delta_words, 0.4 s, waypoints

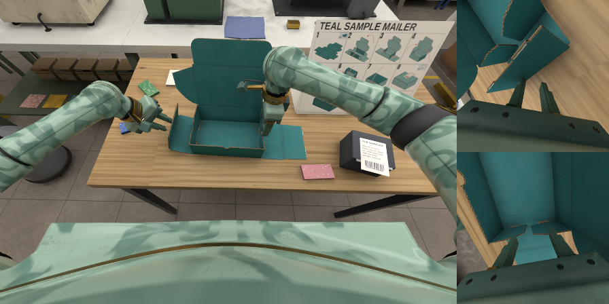R 119 453 348, -2 100 2, 1 -2 100, 63. L -219 489 373, 42 86 30, -74 51 -44, 29. Base. Head 0 62. Camera 1388, 0 88 47, 100 0 0

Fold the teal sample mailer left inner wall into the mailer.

R right 1 down 11 tipnear 1 open 1 L right 35 up 29 away 9 tipaway 15 cw 12 tipleft 6 open 1 B500500500 E499500
